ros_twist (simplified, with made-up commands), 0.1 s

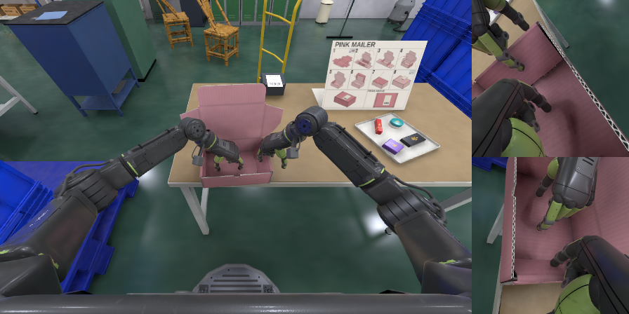R 486 -130 862, -6 -16 -98, 44 88 -17, 48, tips 15 5 125, 15 91 126, 6 44 71, -10 40 64, -21 39 57. L 494 24 817, 1 0 -100, -6 100 0, 44, tips 16 -6 124, 16 -87 125, 6 -44 72, -10 -41 65, -21 -39 58. Base. Head 0 52. Camera 96 0 1394, 61 0 -79, 0 -100 0

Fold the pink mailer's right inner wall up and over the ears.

right_twist: {linear: {x: 0.023, y: 0.009, z: 0.001}, angular: {x: -0.11, y: 0.12, z: 0.43}}
right_gripper: {position: 0.044}
right_thumb: {thumb_x: 0.000, thumb_y: 0.000, thumb_z: 0.000}
right_index: {index_x: 0.000, index_y: 0.000, index_z: 0.000}
right_middle: {middle_x: 0.000, middle_y: 0.000, middle_z: 0.000}
right_ring: {ring_x: 0.001, ring_y: 0.009, ring_z: -0.012}
right_little: {little_x: -0.004, little_y: 0.000, little_z: -0.011}
left_twist: {linear: {x: 0.000, y: 0.000, z: 0.000}, angular: {x: 0.00, y: 0.00, z: 0.00}}
left_gripper: {position: 0.044}
left_thumb: {thumb_x: 0.000, thumb_y: 0.000, thumb_z: 0.000}
left_index: {index_x: 0.000, index_y: 0.000, index_z: 0.000}
left_middle: {middle_x: 0.000, middle_y: 0.000, middle_z: 0.000}
left_ring: {ring_x: 0.000, ring_y: 0.000, ring_z: 0.000}
left_little: {little_x: 0.000, little_y: 0.000, little_z: 0.000}
cmd_vel: {linear: {x: 0.000, y: 0.000}, angular: {z: 0.00}}
head: {pan: 0.00, tilt: 0.00}
